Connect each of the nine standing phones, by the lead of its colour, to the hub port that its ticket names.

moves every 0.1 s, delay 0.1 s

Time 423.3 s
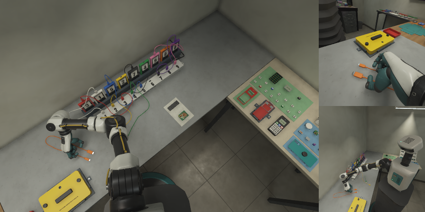C568 R391778291546587482465499406016t517525607i517569608m506543574r491540566l478539560e450720307

R504500501500500498500
hold
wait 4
R501498499
hold
hold
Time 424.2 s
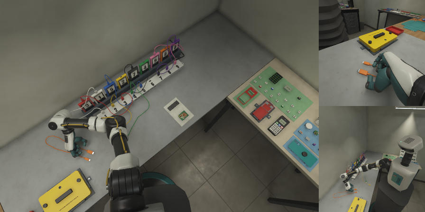C568 R393779292550585482466500406016t517525607i517569608m506543574r491540566l478539560e450720307

hold
R504504498
R509509496
R512512495
R512512495
R509511496
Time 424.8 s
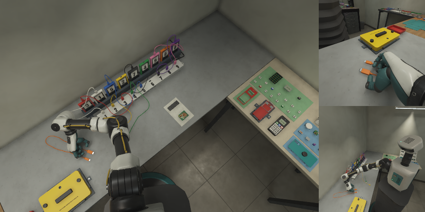C568 R396782291550585482466500406016t517525607i517569608m506543574r491540566l478539560e452721307

R507510496
R504507497
R503504498
R502502499
hold
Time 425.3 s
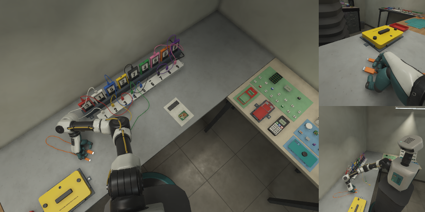C568 R399787290550585481466499406016t517525607i517568607m506543574r491540566l478539560e454723306

Ri500500501
Rt500500499
hold
Rt500505500i500496501
hold
Ri500496500
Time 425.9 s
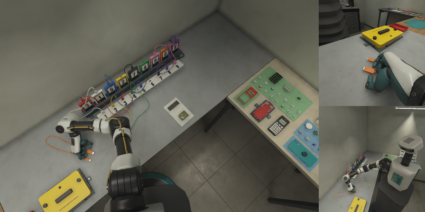C568 R399787290549585481465499406013t517527606i517567608m506543574r491540566l478539560e454723306

Ri501495500
Ri501495500
Rt499497500i500495500
Ri500495500
Ri500495500
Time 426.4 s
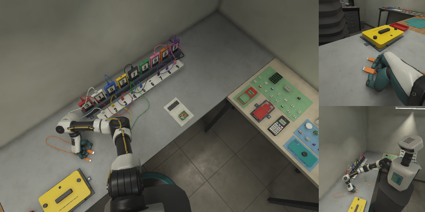C568 R399787290550585482466500406008t518529606i518561608m506543574r491540566l478539560e454723306

Ri501495500
Ri500499500
Rt500504499i500498498m500500499r500501499l501500499
Rt501507498i501495497m500500497r500500497l501500497
Rt501509497i502493496
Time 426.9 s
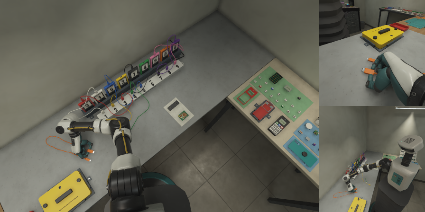C568 R399787290550585482466500406007t518528606i518557608m506543574r490540566l479539560e454723306

Rt500507497i502492496m500500497r500500497
Rm500500497r500500497l500500497
Rm500500497
Rm500500497r500500497
Rm500500497r499500497l500501498
